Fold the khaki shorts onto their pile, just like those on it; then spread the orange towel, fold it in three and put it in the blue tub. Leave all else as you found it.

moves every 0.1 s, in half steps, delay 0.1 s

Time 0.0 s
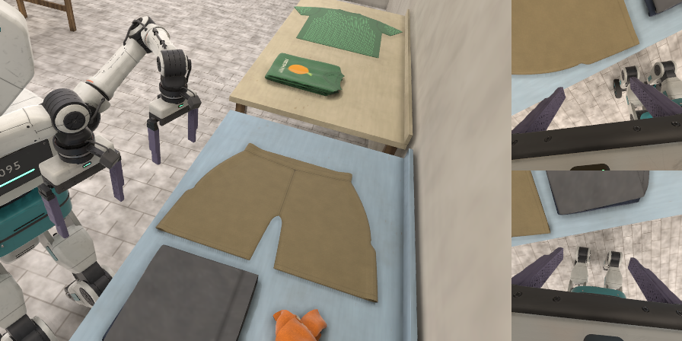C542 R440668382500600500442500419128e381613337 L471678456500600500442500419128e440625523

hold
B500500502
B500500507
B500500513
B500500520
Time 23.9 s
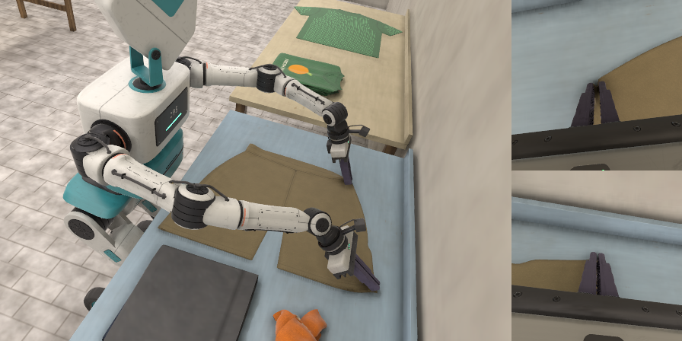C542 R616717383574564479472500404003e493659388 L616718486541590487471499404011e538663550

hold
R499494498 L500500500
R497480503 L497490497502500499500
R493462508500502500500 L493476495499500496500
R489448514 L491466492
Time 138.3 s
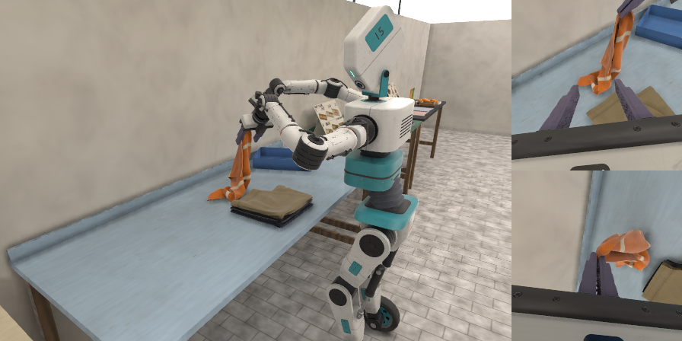C520 R483592658438577516567563461003e595547675 L489591592468566568591500542070e539572482

R505426503508488510500 L516478500510510504500
R507428507506488509500 L518476504510510504500
R509428508506488509500 L520476505511510502500
R512426507508488510500 L522478506511512502500
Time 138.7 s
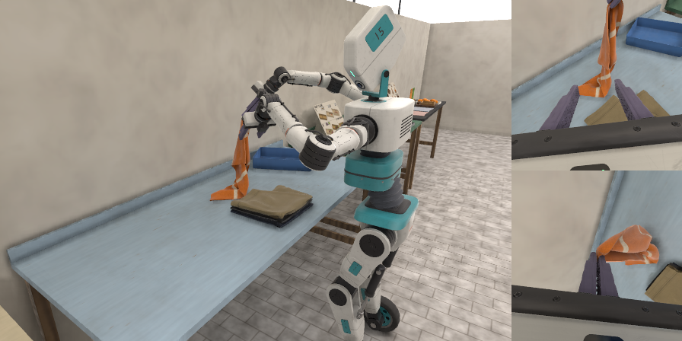C520 R485575659432571515566569471003e599541678 L493586593472560575594499535070e543572479

R515426507509488508500 L524478510511512505500
R515426509506490509500 L526478511510510504500
R515430509506490509500 L526478511510510504500
R517430510508488510500 L525480513510512504500
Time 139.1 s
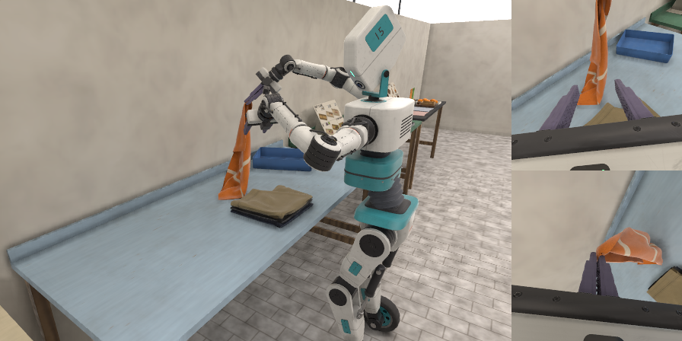C520 R488559661426566512563575480003e605536681 L499581595477553582596500527070e546572477

R519430511508488510500 L522482514511512502500
R520432510506488509500 L521484515511510502500
R522436511506488506500 L519486514510508504500
R523438512504488505500 L519486511508508502500
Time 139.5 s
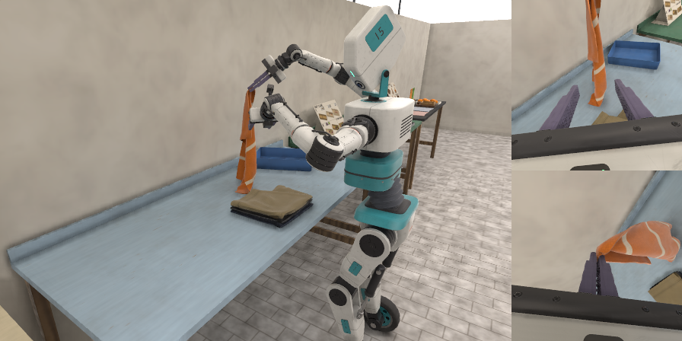C520 R493543664421561508560580491003e610532684 L504577598483545587598500519070e547572476

R528438512501490505500 L519486511507508500500
R531438514501490505500 L518486513507508500500
R535440516503488507500 L518486516506508501500
R538442518503488507500 L517488515508506502500
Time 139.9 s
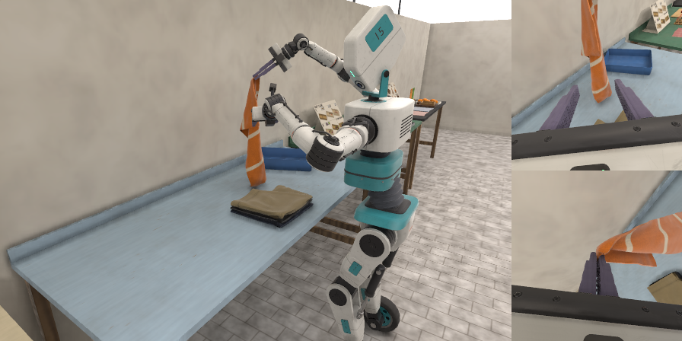C520 R499531667418557503557582496003e616530687 L507575601488541590599500514070e546572476

R541442518501488505500 L517488515509506501500
R544444520501488505500 L517490515507508500500
R543448522501490505500 L517492515506508501500
R536458517502492504500 L515494514506506501500
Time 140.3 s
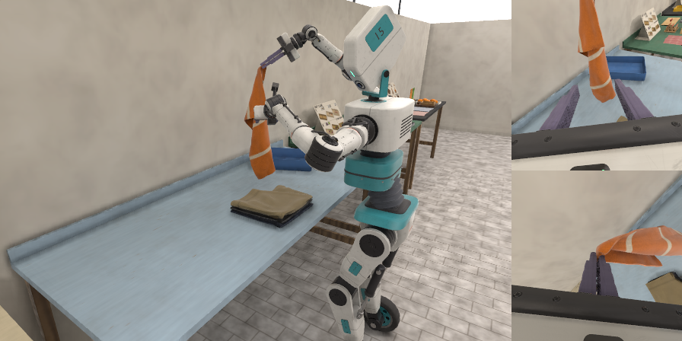C520 R509519671416554496554584501003e623528691 L511572604492536593600500509070e546572477

R526468511502494504500 L510496511504504500500
R514484504502496501500 L504498505
hold
hold
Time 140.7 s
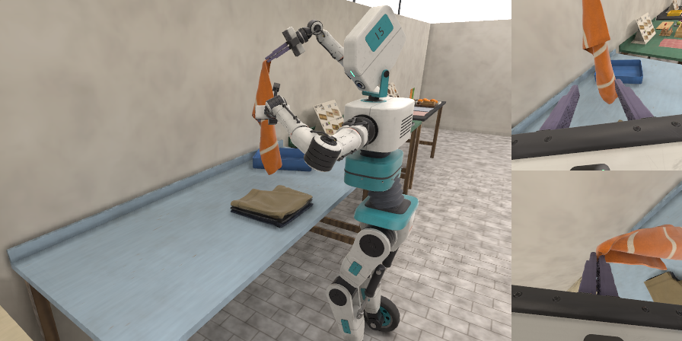C520 R513515673416553494553585504003e625528692 L512572606493534594600500507070e545572477

hold
hold
hold
L501500498
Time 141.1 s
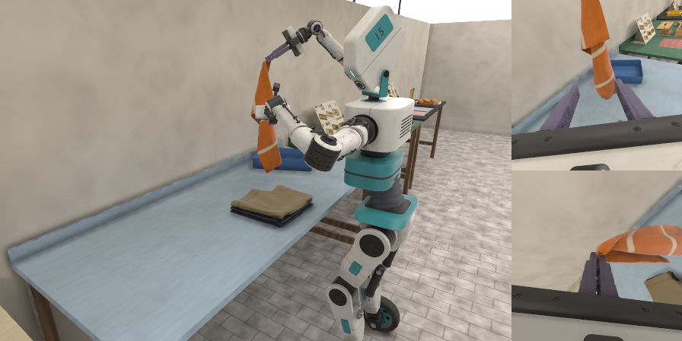C520 R513515673416553494553585504003e625528692 L512572606493534594600500507070e545572477

hold
hold
hold
hold
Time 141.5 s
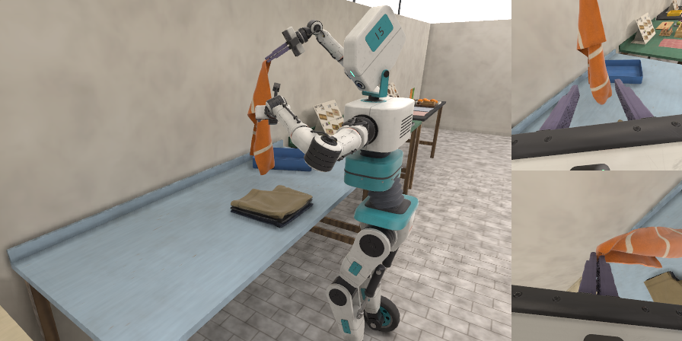C520 R512515673416553494553585504003e625528692 L512572606493534594600500507070e545572477

hold
hold
hold
hold
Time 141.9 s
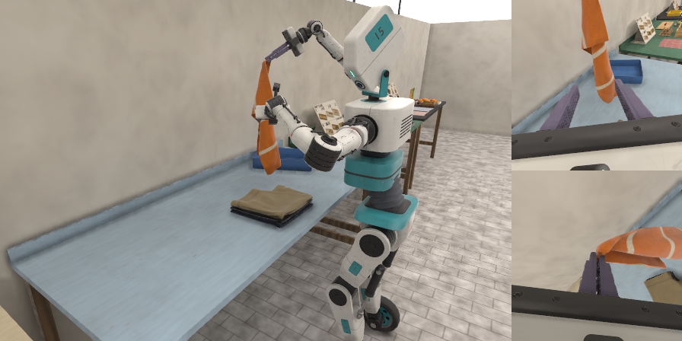C520 R512515673416553494553585504003e625528692 L512572606493534594600500507070e545572477

hold
hold
hold
hold
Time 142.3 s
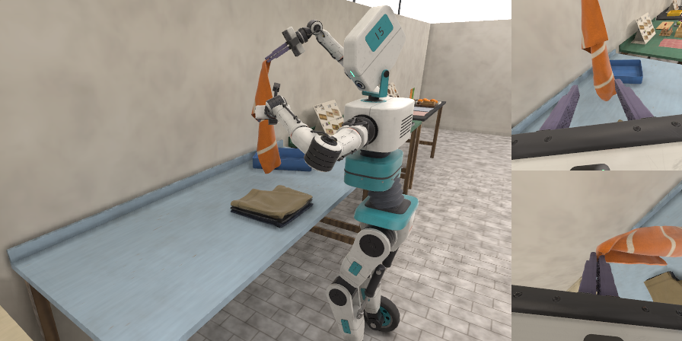C520 R512515673416553494553585504003e625528692 L512572606493534594600500507070e545572477

hold
hold
hold
hold
